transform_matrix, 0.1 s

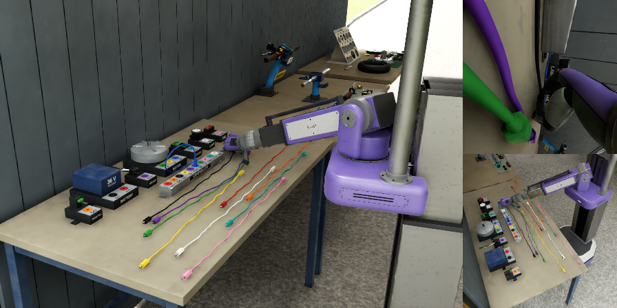R 607 -481 2, 2 -81 -59, 100 -2 7, 0, tips 16 35 103, 19 62 104, 6 34 81, -8 30 73, -17 31 65. Base. Camera 37 1514 805, 26 -89 -37, -96 -29 1
matrix: 0.072 0.997 0.023 0.607 0.589 -0.024 -0.808 -0.481 -0.805 0.072 -0.589 0.002; gripper: 0.000; thumb: 0.016 0.035 0.103; index: 0.019 0.062 0.104; middle: 0.006 0.034 0.081; ring: -0.008 0.030 0.073; little: -0.017 0.031 0.065
base: 0.000 0.000 0.000

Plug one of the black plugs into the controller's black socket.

matrix: 0.070 0.997 0.021 0.607 0.588 -0.024 -0.809 -0.481 -0.806 0.069 -0.588 0.001; thumb: 0.018 0.040 0.101; index: 0.020 0.055 0.101; middle: 0.006 0.033 0.077; ring: -0.008 0.029 0.069; little: -0.016 0.030 0.061
